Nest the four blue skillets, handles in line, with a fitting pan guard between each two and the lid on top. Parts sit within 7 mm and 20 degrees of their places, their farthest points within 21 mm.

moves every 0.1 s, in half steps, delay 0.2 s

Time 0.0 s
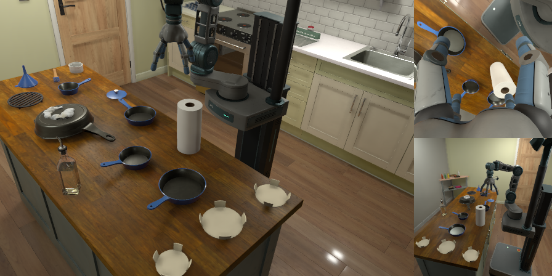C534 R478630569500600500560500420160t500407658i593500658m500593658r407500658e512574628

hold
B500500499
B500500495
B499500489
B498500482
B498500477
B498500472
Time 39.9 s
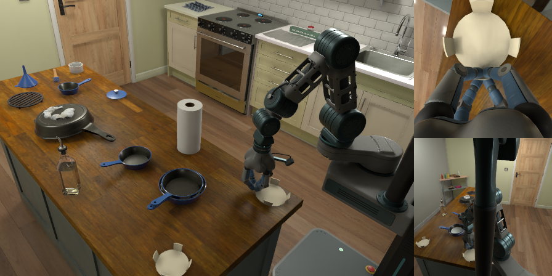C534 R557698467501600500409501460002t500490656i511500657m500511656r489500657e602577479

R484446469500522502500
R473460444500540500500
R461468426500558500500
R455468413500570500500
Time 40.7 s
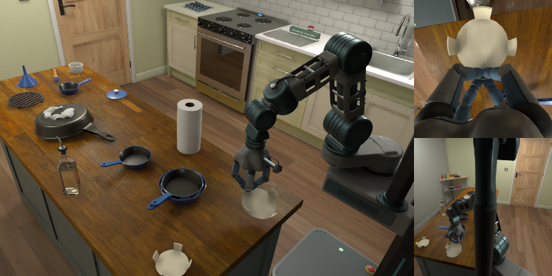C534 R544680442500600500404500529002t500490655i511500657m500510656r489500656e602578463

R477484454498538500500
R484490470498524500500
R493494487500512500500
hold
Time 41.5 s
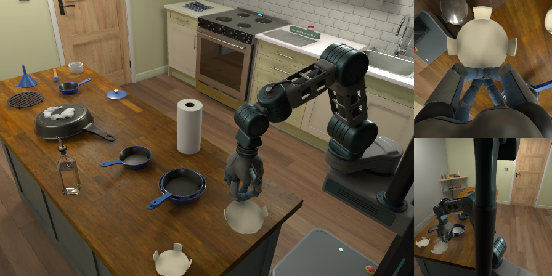C534 R538676430500600500418500558002t500490656i511500657m500510656r489500656e598581456

B506500500
B518500500
R497502505498500500500 B530500500
R497502505 B541500501
B549500501
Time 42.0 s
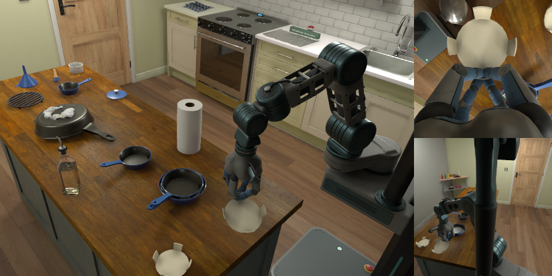C534 R534676433500600500418500558002t500490656i511500657m500510656r489500656e593581461

B556500501
B560500501
B562500501
B561500501
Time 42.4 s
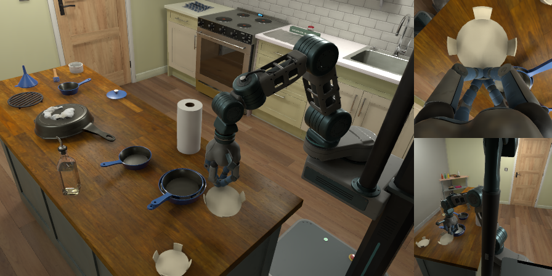C534 R518676450500600500418500558002t500490656i511500657m500510656r489500656e576580479

B558500501
B552500501
B543500501
B533500501
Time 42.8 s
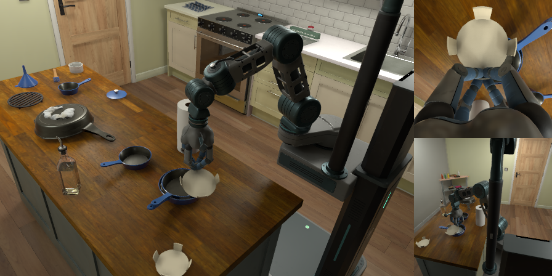C534 R500676469500600499418501557002t500490656i511500657m500510656r489500656e558580497

B522500500
B510500500
hold
hold
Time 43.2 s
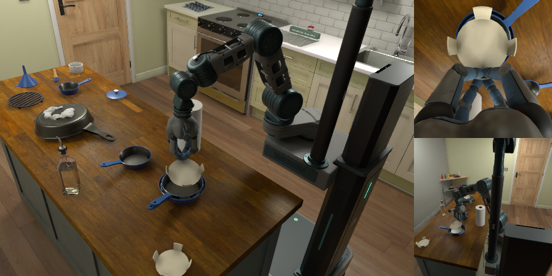C534 R491676479500600499418501557002t500490656i511500657m500510656r489500656e551580505

hold
Rt500520488i466499473
hold
hold
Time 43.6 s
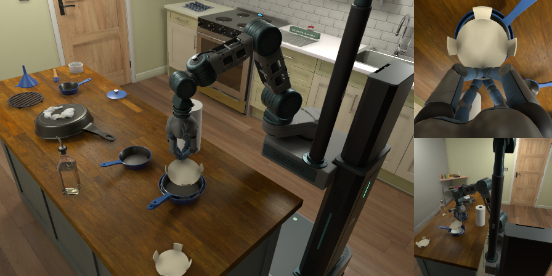C534 R491676478500600499418500557002t500490656i511500657m500510656r489500656e551580505

R497510507
R496522511500502500500
R496536509
R499544504
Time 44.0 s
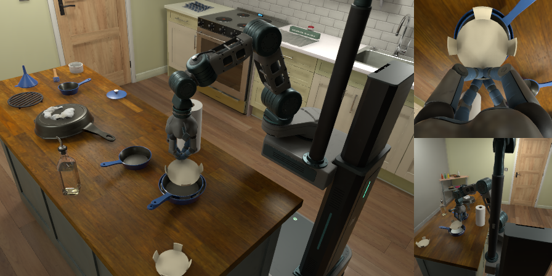C534 R491678479500600499418500557002t500490656i511500657m500510656r489500656e550581505

R500540502
R500532500
R502526500
R502526500
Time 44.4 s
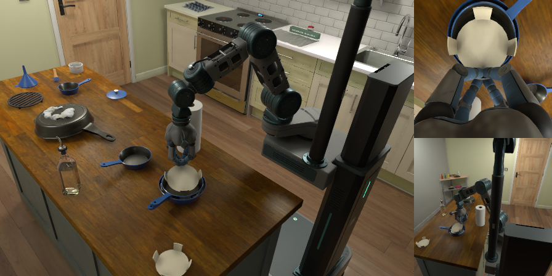C534 R490686480500600500419501558002t500490656i511500657m500510656r489500656e546583504

R500522500
R500520500
hold
hold
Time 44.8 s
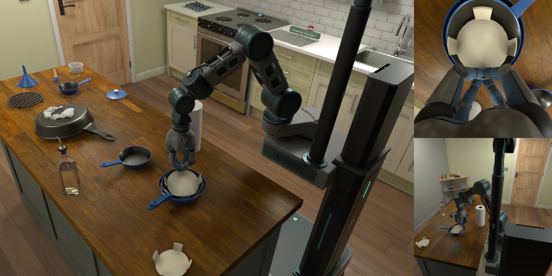C534 R490692480500600500419500558002t500490656i511500657m500511656r489500656e544585503

R500500502
R500500502502500502500
hold
hold
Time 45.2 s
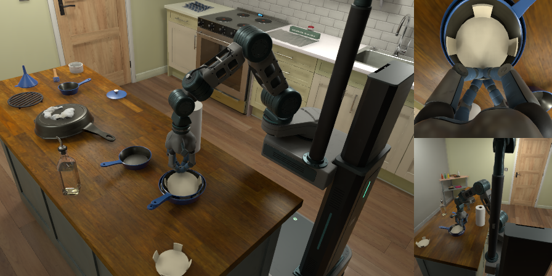C534 R490693480500600499419500558002t500490656i511500657m500511656r489500656e544585503

R500502500t500515491i473499480m500474482r526499481
Rt500505497i490500495m500491495r510500495
Rt500499500i501500500m500501500r499500500
Rt500497500i503500500m500503500r497500500
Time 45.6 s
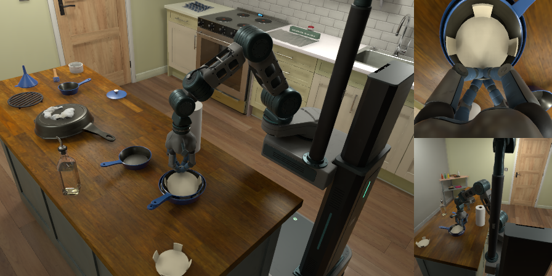C534 R490693480500600500419500558002t500490656i511500657m500511656r489500656e544585502

Rt500495500i505500500m500504500r495500500
R500500500t500489501i511500500m500510500r489500500
Rt500487501i513500500m500512500r488500500
Rt500492501i509500500
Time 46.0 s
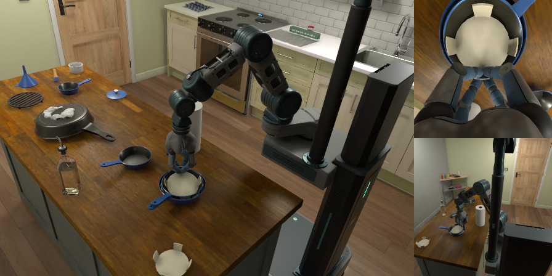C534 R490693480499600500419499558010t500486656i515500657m500515657r485500657e544585502

Rt500498500i503500500m500503500r497500500
Rm500500501r501500501
Ri499500501
hold
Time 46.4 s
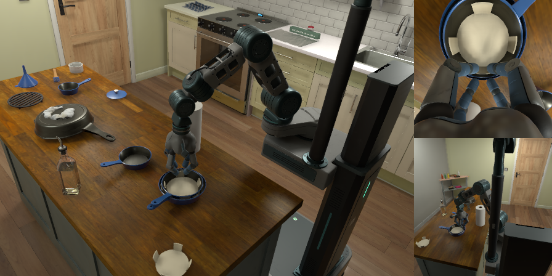C534 R490693480499600500419499558029t500476657i525500657m500524657r475500657e544585502

Ri499500500
R500498500
R502494498
R500484500
R500474502t500494500i507500500m500506500r494500500
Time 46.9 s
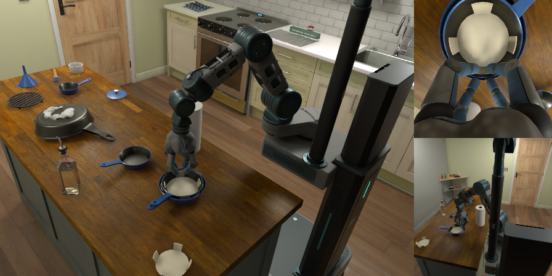C534 R490692480499600500419499558029t500476657i523500657m500524658r476500658e544585502

R493462505500498500500t500482500i519500500m500518500r482500500
R483458509500494498500t500473501i529500500m500529500r471500500
R461470520500488498500t500468501i536500500m500536500r464500500
R435490535500480500500t500462500i539500500m500539500r461500500
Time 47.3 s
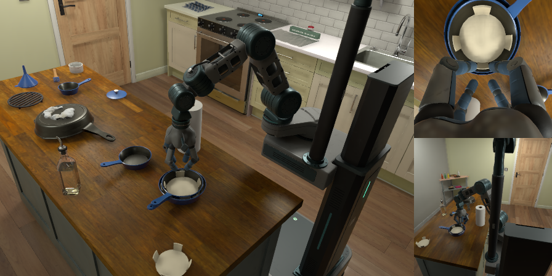C534 R489685481500600500417500556060t500460658i539500658m500539658r462500658e546583504

R411502546500472500500t500469499i532500499m500532499r468500499
R398506552500468500500i520500499
R393506557500466500500
R393506557500466502500
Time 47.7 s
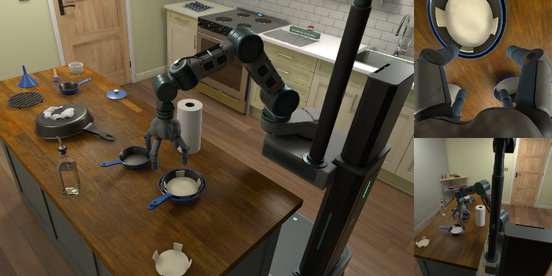C534 R471684490501600500408500539138t500421658i578500658m500578658r422500658e535591509

R402504550498470502500
R416502541498474502500
R439500530500482502500
R463500517501490504500
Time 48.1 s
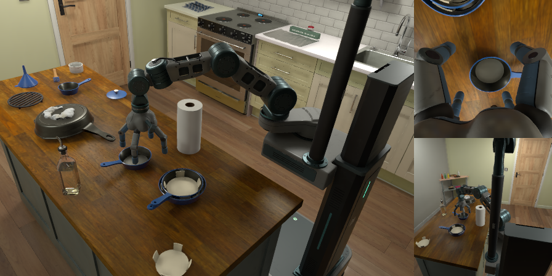C534 R451685501501600500401501517143t500419657i581500657m500581657r419500657e520608514

R483500507501496504500
R494498503
hold
R498498498500500500500
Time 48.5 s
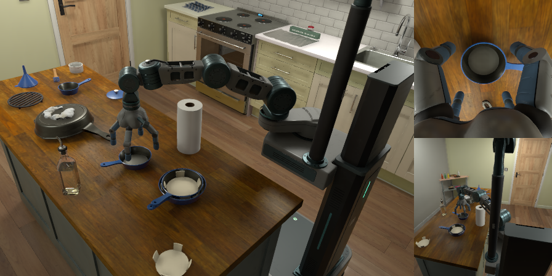C534 R446685504500600500401500512143t500419657i581500657m500581657r419500657e517614515

hold
R500500500
R502502500
R500512500
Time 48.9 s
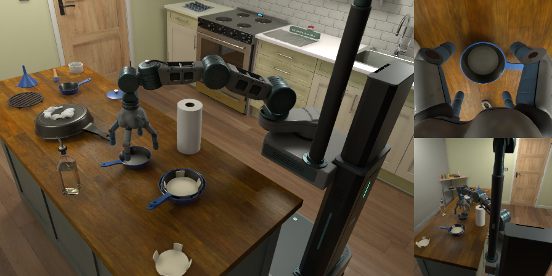C534 R445685503500600500401500512143t500419657i581500657m500581657r419500657e517615515

R498526500
R500542500
R502550500
R500546500
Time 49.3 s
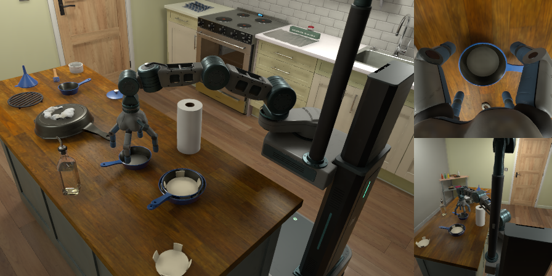C534 R445691503500600500401500512143t500419657i581500657m500581657r419500657e516616515

R498534500
R500518498
hold
hold
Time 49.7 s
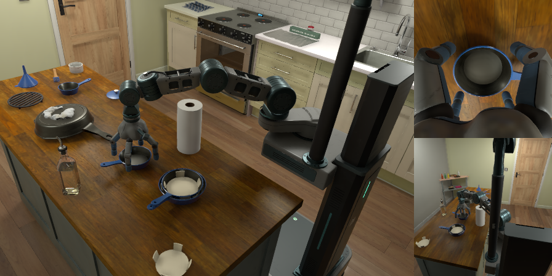C534 R445699503500600500401500512143t500419657i581500657m500581657r419500657e515619515

Rt500507500i494500500m500494500r506500500
Rt500513500i488500500m500488500r512500500
Rt500513500i488500500m500488500r512500500
Rt500513500i488500500m500488500r512500500
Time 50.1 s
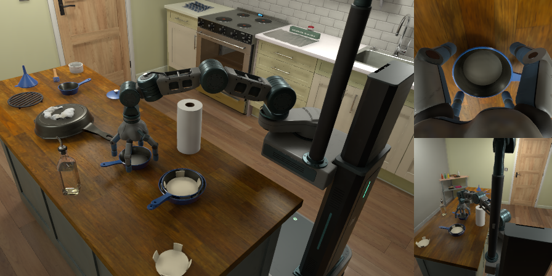C534 R445698503500600500401500512132t500425657i576500657m500576657r424500657e515619515

Rt500500501i488500500m500488500r512500500
Rt500506501i493500501m500492501r509500501
R500498502t500517499i477500499m500475499r525500499
Rt500529497i461500495m500460495r541500495
Rt500531496i456500493m500455493r545500493
Rm500455493r545500493
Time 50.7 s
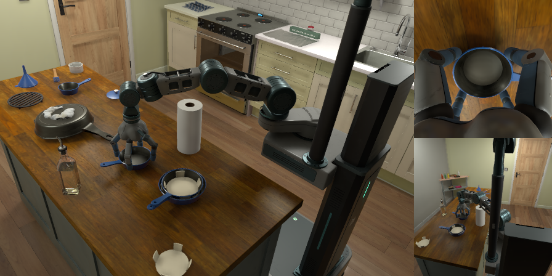C534 R445699503500600500401500512117t500433657i567500658m500569657r431500657e515619515

hold
Rt500529497
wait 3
R500496500
hold
hold
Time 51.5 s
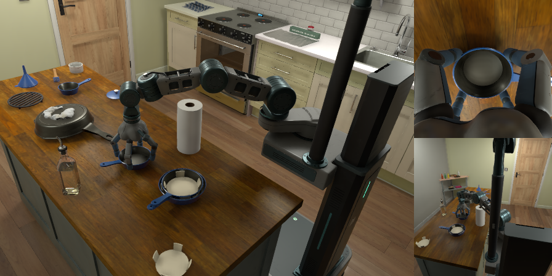C534 R445699503500600500401500512115t500434657i566500658m500568658r432500657e515619515

R502496500
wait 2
R500484500
R502470498
R511456492498496500500
R527446483498492502500m499455493
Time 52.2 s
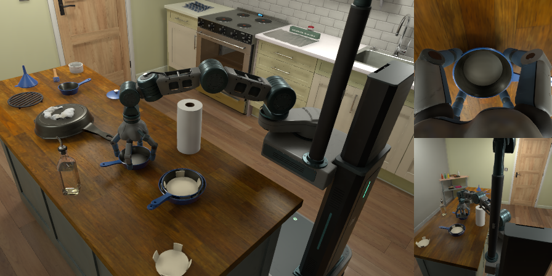C534 R445697503500600500401500512115t500434657i566500658m500568658r432500657e515618515

R548452466500488502500i458501493m499455493
R568464450500482500500i458501493m498455493r545501493
R580472440500478500500i458501493m498455493r545501493
R584474439500480500500i458501493m498455493r545501493
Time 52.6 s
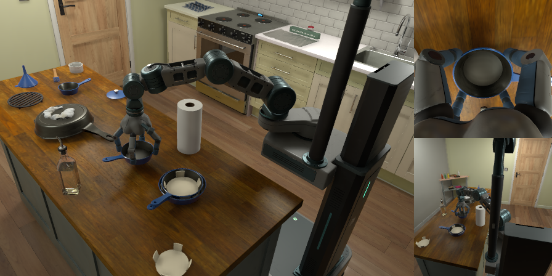C534 R453689498500600500400500505115t500434657i566500658m500569658r432500657e523604512

R586478437500482498500i458501493m498455493r545501493
R583484435500486498500i458501493m498455493r545501493
R583490433500490500500i458501493m498455493r545501493
R583494433500492500500i458501493m498455493r545501493e550468466
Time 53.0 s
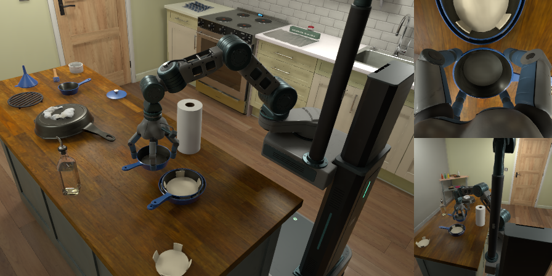C534 R470685484500600500400500490115t500434657i566500658m500569658r432500657e535591507

R576494439500494498500i458501493m498455493r545501493e545474467
R565496447498496498500i458501493m498455493r545501493
R546496465498496500500i458501493m498455493r545501493
R531494480i458501493m498455493r545501493
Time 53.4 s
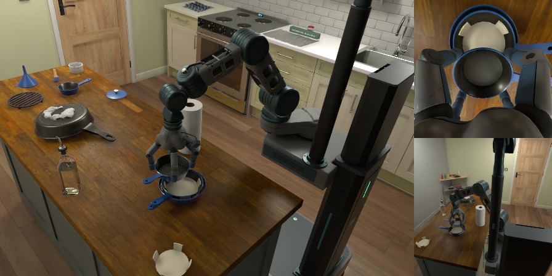C534 R487684470500600500401500485115t500434657i566500658m500569658r432500657e545586500

R514494489i458501493m498455493r545501493
Ri458501493m498455493r545501493
Ri458502493m497455493r545502493
Ri458502493m497455493r545502493
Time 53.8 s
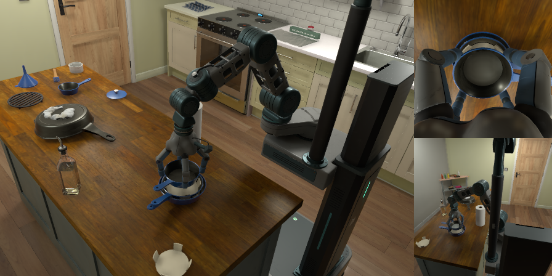C534 R493684465499600500401499483115t500434657i566500658m500569658r432500657e547585499

Ri458502493m497455493r545502493
Ri458502493m497455493r545502493
Ri458502493m497455493r545502493
R500496500i458502493m497455493r545502493
Ri458502493m497455493r545502493
Ri458502493m497455493r545502493
Ri458502493m497455493r545502493
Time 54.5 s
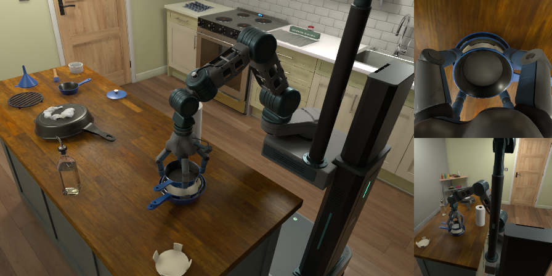C534 R492685465500600500401500483115t500434657i566500658m500569658r432500657e547585499

Ri458502493m497455493r545502493
R502502502i458502493m497455493r545502493
R502512502i458502493m497455493r545502493
R502520502i458502493m497455493r545502493
R502522500t500528497i459502493m497455493r545502493
R502522502i459502493m497455493r545502493
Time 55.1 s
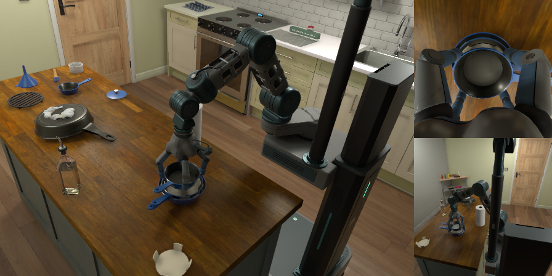C534 R493688465500600500401500483115t500434657i566500658m500569658r432500657e546585498

R502518500i459502493m497455493r546502493
R502510502i459502493m496455493r546502492
Ri459502493m496455493r546502492
Ri459503493m496455493r545502492
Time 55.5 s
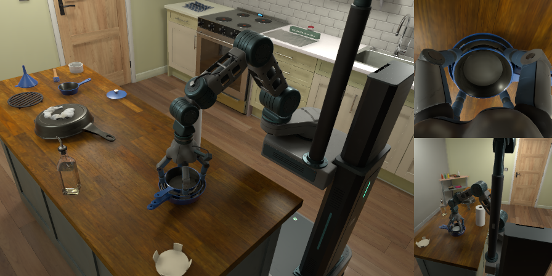C534 R493693465500600500401500483115t500434657i566500658m500569658r432500657e544587497

Ri459503493m496455493r545503493
R500496500i459503493m496455493r545503493
R500500500500500500500t500514499i479501499m498477499r524501499
Rt500501500i501500500m500501500r500500499
Rt500498500i502500500m500502500r498500500
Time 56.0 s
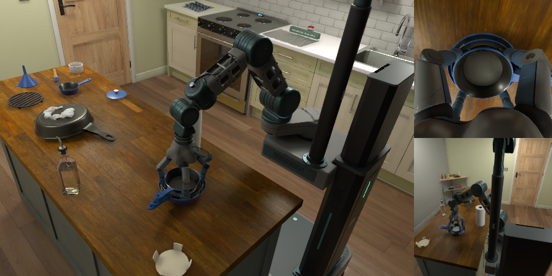C534 R493693465500600500401500483115t500434657i566500658m500569658r432500657e544587497

Rt500498500i502500500m500502500r498500500
hold
hold
Rt500490500i509500500m500509500r492500500
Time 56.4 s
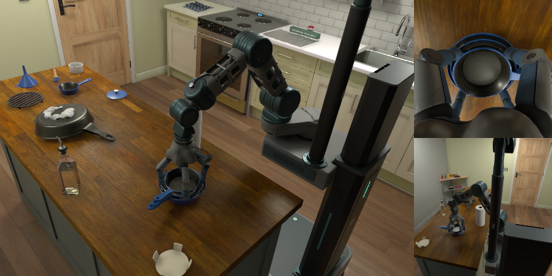C534 R493693465500600500401500483122t500431657i569500658m500572657r428500657e544587497

Rt500488500r491500500
Rt500492500i507500500m500505500r493500500
Rt500499500m500499500r499500500
R502494500m500498500r502500500
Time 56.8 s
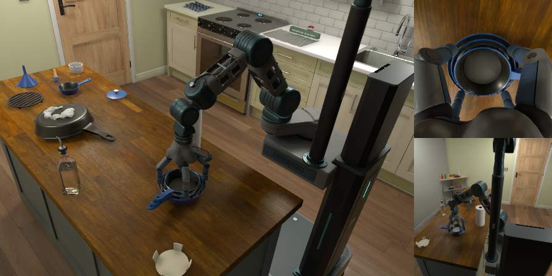C534 R493693465500600500401500483140t500421657i577500658m500579658r420500657e544587497

R502482500
R502470498500498500500t500512500i489500500m500489500r511500500
R500460492498498502500t500513500m500488500r512500500
R503466471495496507500t500512500i489500500m500489500r512500500
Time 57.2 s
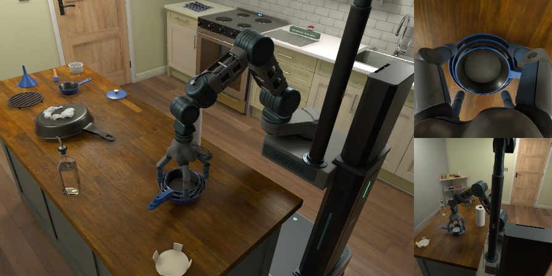C534 R493689465500600500401500483132t500425657i575500658m500576658r424500657e545586498

R506482446492492512500t500512500i489500500m500489500r512500500
R508498423489486516500t500513500i489500500m500488500r512500500
R510506404485484519500t500512500i489500500m500488500r512500500
R510506394484482521500t500512500i489500500m500488500r512500500
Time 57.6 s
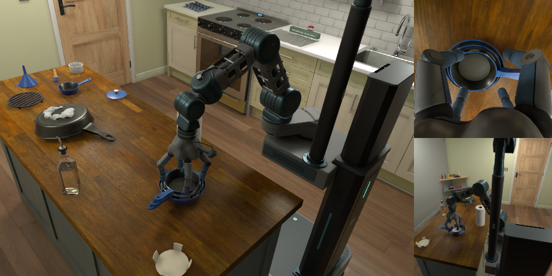C534 R494685454492599494403490477100t500442657i561500658m500561658r439500658e550584496

R511506388482482524500t500512500i488500500m500488500r512500500
R511506388481482526500t500512500i488500500m500488500r512500500
R511506388480480524500t500512500i487500500m500488500r512500500
R511506396482482524500t500505500i487500500m500487500r512500500
